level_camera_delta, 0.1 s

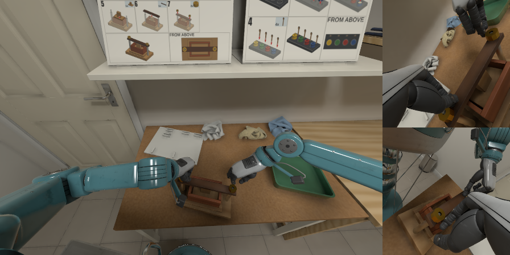R 174 480 213, 0 100 1, -100 0 -8, 5, tips 15 30 125, 16 58 126, 7 44 75. L -19 485 231, 1 100 1, -56 1 -83, 0, tips 27 -49 122, 18 -46 123, 6 -45 63. Base. Head 11 43. Camera 626, 0 68 73, 100 0 0

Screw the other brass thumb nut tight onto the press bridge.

R500500500500500500495t500505500i501493500m500500500 L498506500500500501500t492478489i504522488m500501501 B500500500
